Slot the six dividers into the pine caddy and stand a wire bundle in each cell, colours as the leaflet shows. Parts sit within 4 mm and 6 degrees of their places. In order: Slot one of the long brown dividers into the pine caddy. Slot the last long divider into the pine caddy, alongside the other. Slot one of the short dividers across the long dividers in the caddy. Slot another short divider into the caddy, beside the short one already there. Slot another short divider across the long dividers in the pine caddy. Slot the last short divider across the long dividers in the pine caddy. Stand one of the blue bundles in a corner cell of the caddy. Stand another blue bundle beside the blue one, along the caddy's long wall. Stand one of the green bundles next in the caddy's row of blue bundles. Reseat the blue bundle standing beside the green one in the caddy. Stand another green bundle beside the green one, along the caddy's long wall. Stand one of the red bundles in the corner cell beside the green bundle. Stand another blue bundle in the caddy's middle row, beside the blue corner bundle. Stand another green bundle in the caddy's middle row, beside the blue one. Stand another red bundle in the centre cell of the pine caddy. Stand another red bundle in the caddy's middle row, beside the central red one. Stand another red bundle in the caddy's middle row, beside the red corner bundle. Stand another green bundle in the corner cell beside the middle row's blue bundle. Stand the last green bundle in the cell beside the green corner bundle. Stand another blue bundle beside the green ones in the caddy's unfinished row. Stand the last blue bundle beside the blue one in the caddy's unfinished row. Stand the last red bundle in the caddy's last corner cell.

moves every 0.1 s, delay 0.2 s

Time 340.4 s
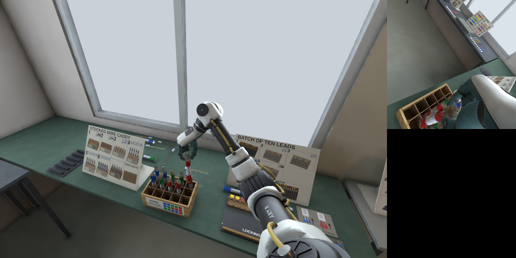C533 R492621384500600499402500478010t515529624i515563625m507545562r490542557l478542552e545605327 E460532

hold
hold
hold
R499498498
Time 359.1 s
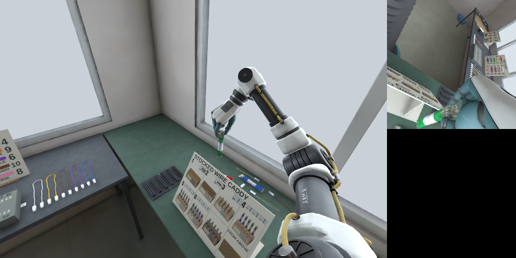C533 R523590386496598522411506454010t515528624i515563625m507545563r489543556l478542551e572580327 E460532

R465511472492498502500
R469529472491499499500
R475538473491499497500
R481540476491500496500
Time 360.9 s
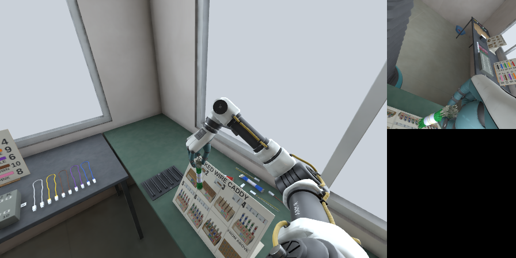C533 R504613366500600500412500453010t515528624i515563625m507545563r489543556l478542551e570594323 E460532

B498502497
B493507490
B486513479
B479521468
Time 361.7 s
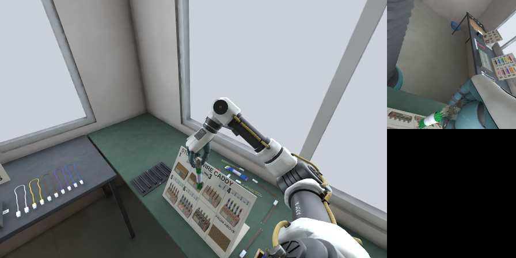C533 R504613364500600500412500453010t515528624i515563625m507545563r489543556l478542551e571593322 E460532

Rt501518495 B461543436
R498499499 B461543436
B461542437
B463539441
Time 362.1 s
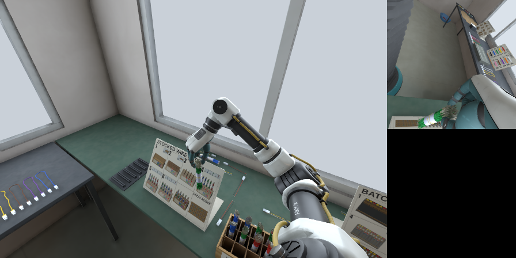C533 R503613366500600500412500453010t515529624i515563625m507545563r489543556l478542551e569594323 E460532

B467534448
B471530455
B477523465
B483517474
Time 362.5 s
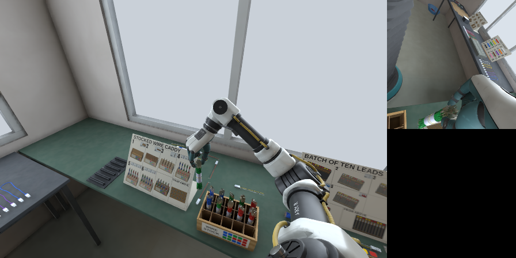C532 R504613366500600501412500453010t515529624i515563625m507545563r489543556l478542551e570594325 E460532

B491509486
hold
hold
hold
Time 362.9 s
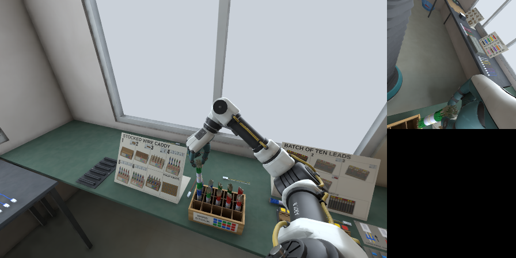C532 R504614367500600500412500453010t515529624i515563625m507545563r489543556l478542551e570594324 E460532

hold
hold
Rl501499501
hold
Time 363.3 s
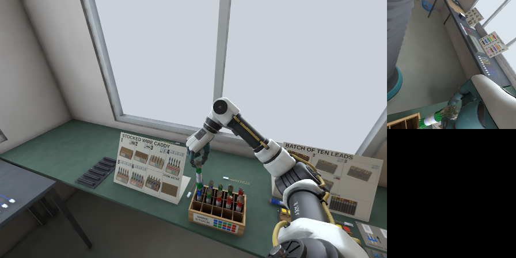C533 R504614365500600500412500453010t515529624i515563625m507545563r489543556l478542551e570594322 E460532

hold
Rl501499501
hold
Rl501499502
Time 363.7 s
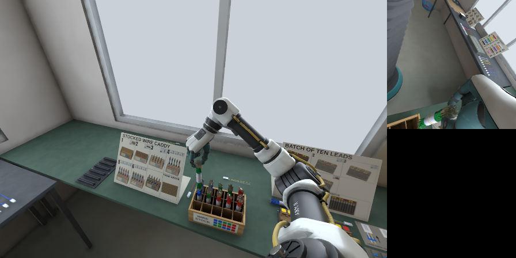C533 R504614366500600500412500453010t515529624i515563625m507545563r489543556l479541552e570594323 E460532

hold
hold
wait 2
R498509498500500501500
R496521497500500503500
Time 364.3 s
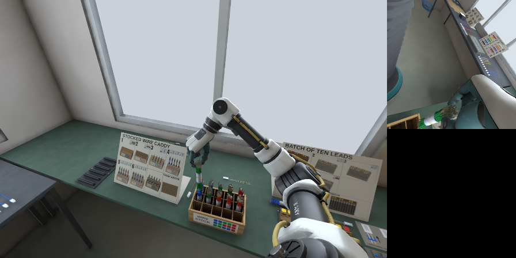C533 R504614366500600500412500453010t515529624i515563625m507545563r489543556l479540553e570594323 E460532

R495534497500500504500
R496543497501500503500
R497551498
R498555499
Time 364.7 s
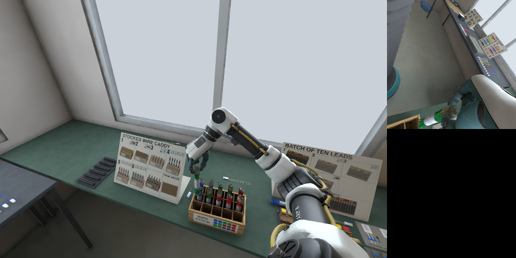C533 R502627365496600500412496453010t515529624i515563625m507545563r489543556l479540553e572598319 E460532

R499554499
R499552499
R500544499
R499536498
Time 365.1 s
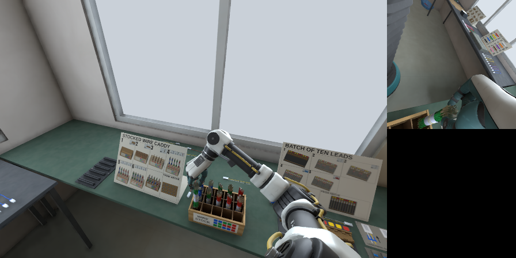C533 R502649365495600500412496453010t515529624i515563625m507545563r489543556l479540553e567610314 E460532

R500526499
R499518499
R499509499
R500502499500500500500
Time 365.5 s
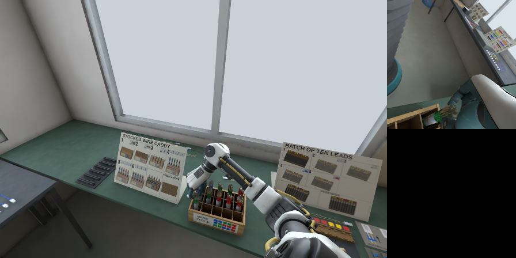C533 R502662365495600501412496453010t515529624i515563625m507545563r489543556l479540553e563616310 E460532

hold
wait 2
R499499499t501509498i502491498l500499500
Rt500499500i500499500l500500501
Rt500498500i500502500l500501500
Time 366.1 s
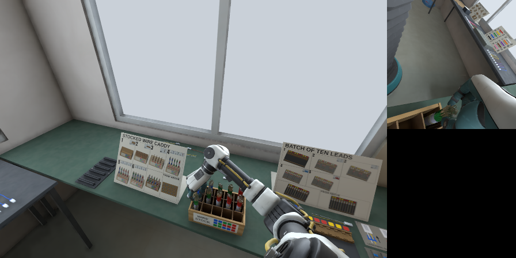C532 R502663365495600500412496453010t515529624i515563625m507545563r489543556l479539553e563617310 E460532

Rt500496500i500504500l500501500
Rt500496500i500504500
Rt500497500i500503500
Rt500499500i499502500m500499504r500499502l501500502
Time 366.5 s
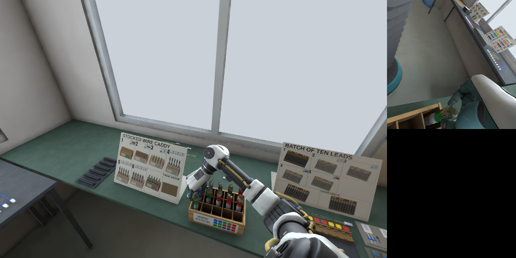C532 R502663365495600500412496453015t515525624i515566626m507545563r489543556l478540553e563617310 E460532

Ri500502500m500499507r501498506l501500503
Rm500498507r500499504l501500503
Rm500500505r500497504l500500503
Rm500501504r500498504l500500502
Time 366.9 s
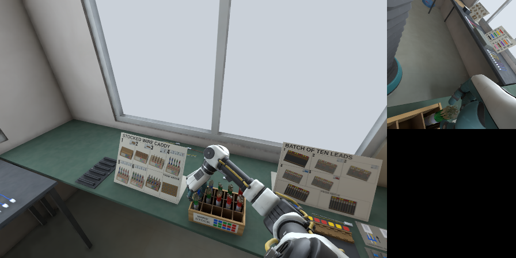C533 R502663365495600500412496453018t515523624i515570626m507543569r490541560l478540556e563617310 E460532

Rm500500502
Rm500500502l501500501
R499497499t500499500i499501500r500500502l501500501
R500488499r500501501
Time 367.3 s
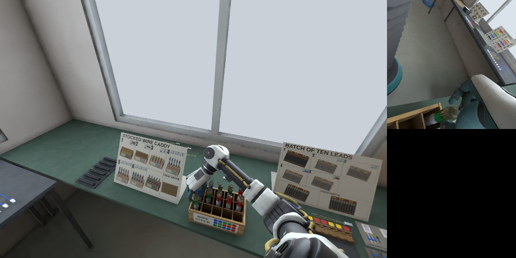C533 R502663365495600500412496453018t515523624i515570626m507543573r490539564l478540558e563617310 E460532

R500478498r500501501l500500501
R501469497502499502500m499500501r500501501l500499501
R501464494504497505500
R503463489506494506500
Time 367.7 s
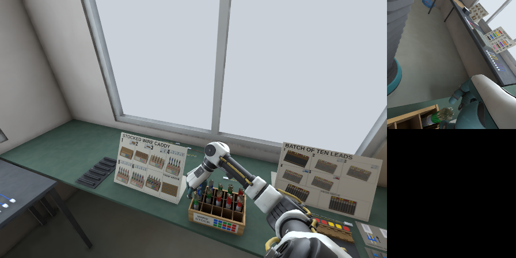C533 R502656365494600501412496453019t515523624i515571626m507543574r490540565l478539559e567613312 E460532

R504467484507492506500
R503473484506493505500
R501480487504495504500
R500488492502497502500
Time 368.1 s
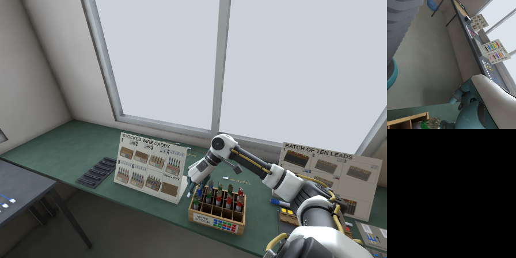C532 R503643360486599510417494444019t515523624i515571626m506543574r490540566l478539560e581596313 E460532

R499495497
hold
hold
hold
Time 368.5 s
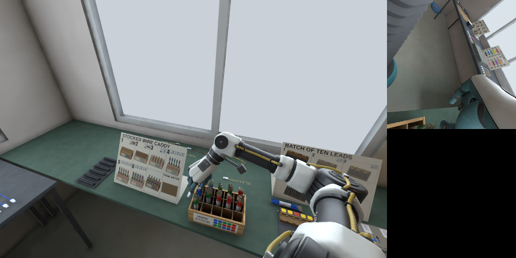C532 R503640358484598511419493442019t515523624i515571626m506543574r490540566l478539560e584590314 E460532

hold
hold
B503499502
B507498505
B513496508
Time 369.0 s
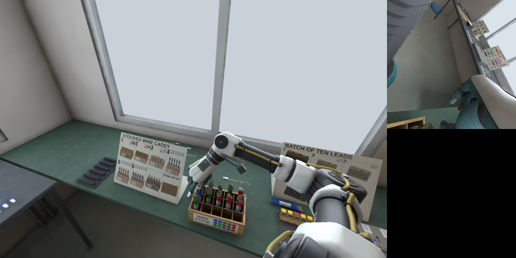C532 R503640359484598511419493442019t515523624i515571626m506543574r490540566l478539560e584590314 E460532

B518495512
B523494515
B527493518
B532491522
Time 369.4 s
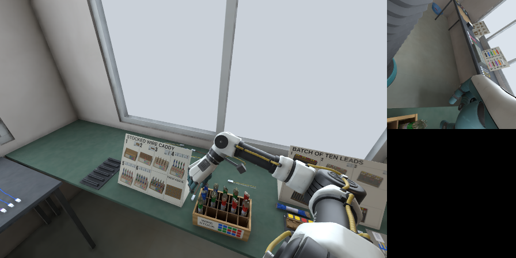C532 R503640359484598511419493442019t515523624i515571626m506543574r490540566l478539560e583591314 E460532

B536490525
B541489527
B543489529
B546489531
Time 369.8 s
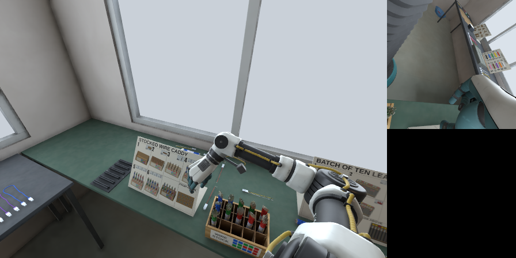C532 R503640359484598511419493442019t515523624i515571626m506543574r490540566l478539560e583591314 E460532

B549488533
B550487534
B551487535
B553487535
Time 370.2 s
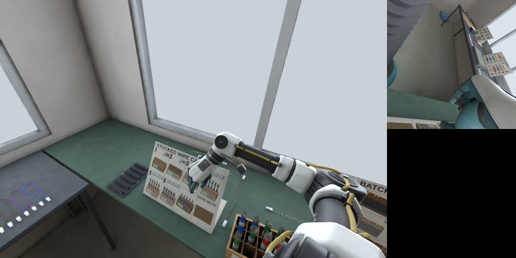C532 R503640358484598511419493442019t515523624i515571626m506543574r490540566l478539560e584590314 E460532

B553486535
B553486535
B551487534
B551487534
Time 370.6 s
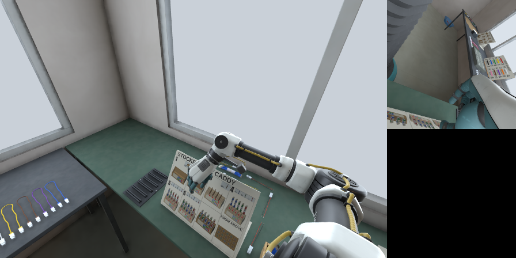C533 R503640358484598511419493442019t515523624i515571626m506543574r490540566l478539560e584590313 E460532

B548488533
B546488531
B543489529
B539490527
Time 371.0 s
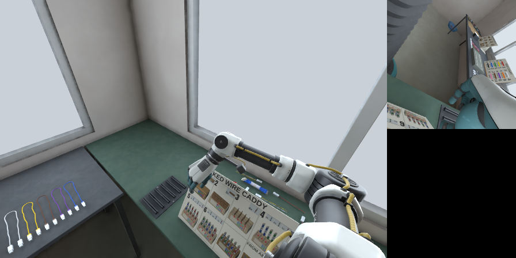C533 R503640358484598511419493442019t515523624i515571626m506543574r490540566l478539560e586590310 E460532

B535491524
B532491521
B527492518
B522494515
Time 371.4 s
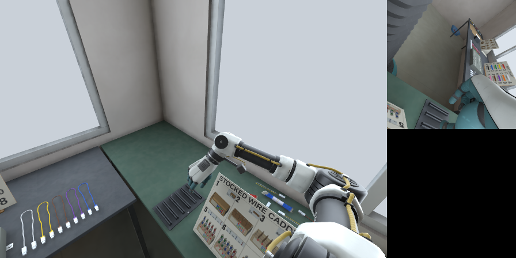C533 R503640358484598511419493442019t515523624i515571626m506543574r490540566l478539560e584590313 E460532

B518496512
B513497508
B507498505
hold
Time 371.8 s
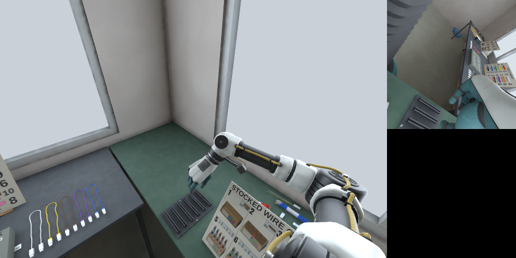C533 R503640358484598511419493442019t515523624i515571626m506543574r490540566l478539560e585590312 E460532

hold
R507503504500502500500
R513509512499504499500
R522516520498506498500
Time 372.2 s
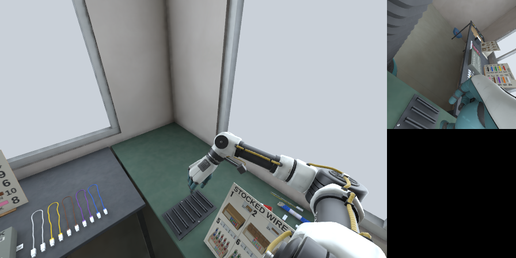C532 R504641359484598511418494442019t515523624i515571626m506543574r490540566l478539560e584590314 E460532

R528520525498507498500
R535524527498509499500
R538526526498509499500
R542526522499508499500
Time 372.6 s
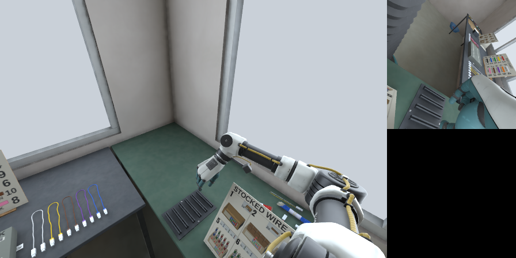C533 R516649368487599509413493451019t515523624i515571626m506543574r490540566l478539560e584591313 E460532

R543526517501506499500
R545527512502504498500
R546528506502502497500
R547526499502499497500
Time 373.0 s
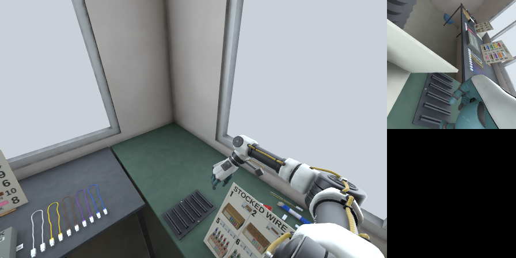C533 R533661376489599510409494459019t515523624i515571626m506543574r490540566l478539560e584593312 E460532

R548525494502497497500
R548524489502495497500
R547524486503494498500
R548522484504492498500
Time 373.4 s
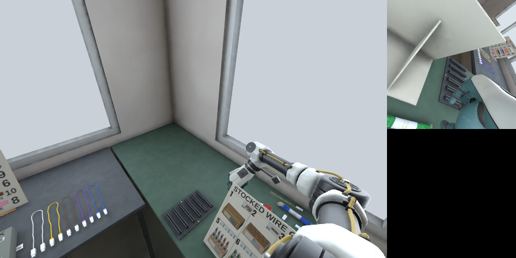C533 R553672375492599512410498456019t515523624i515571626m506543574r490540566l478539560e585593310 E460532

R545521482505492499500
R540519480505492500500
R531517481506492501500
R520513484506493502500
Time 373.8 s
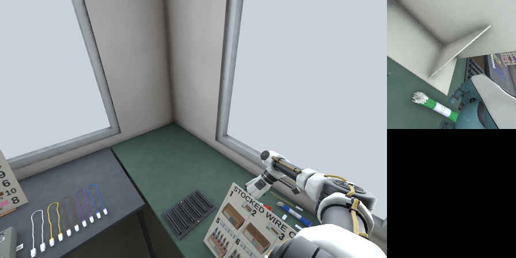C533 R572682369491598518415502447019t515523624i515571626m506543574r490540566l478539560e588593308 E460532

R511510487505495503500
R504504492
R501501496501499500500
R498498499
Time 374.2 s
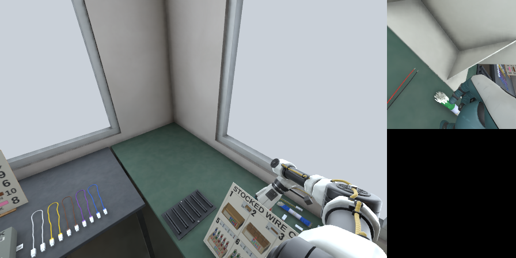C532 R578687364486596524419503441019t515523624i515571626m506543574r490540566l478539560e589594306 E460532

hold
R498497499
hold
hold
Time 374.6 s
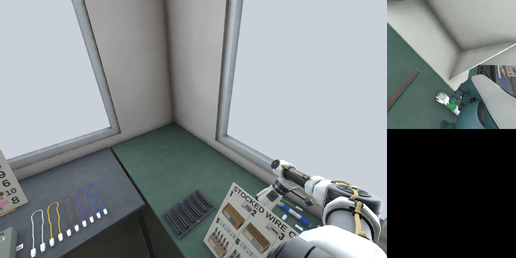C532 R578687364486596524420503440019t515523624i515571626m506543574r490540566l478539560e589594306 E460532

R498497499
hold
R498497499
R498497499
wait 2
R493504496
R487512492
R482518490
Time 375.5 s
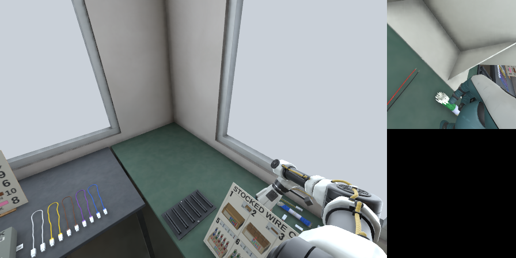C532 R576688364486596524420503441019t515523624i515571626m506543574r490540566l478539560e589594306 E460532

R482519490
R485515491
R489510493i500499500
R494505495
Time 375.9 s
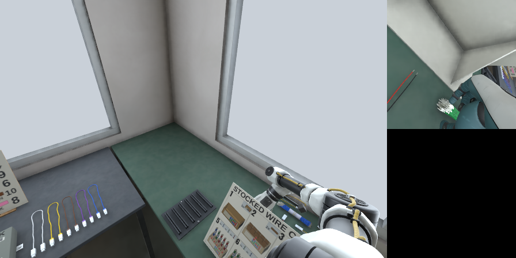C532 R571695361486596524420503440020t515523624i515571626m506543574r490540566l478539560e588600303 E460532

hold
hold
hold
Rt500505500i500494500
hold
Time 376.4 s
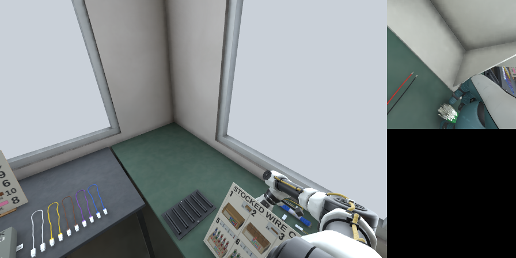C532 R570697360486596524420503440019t515522624i515571626m506543574r490540566l478539560e587601302 E460532

Rt500505500i500493500
Rt500504500i500493500
Rt500501500i500497499
Rt501503499i501495498m500501499r500500499l500500499
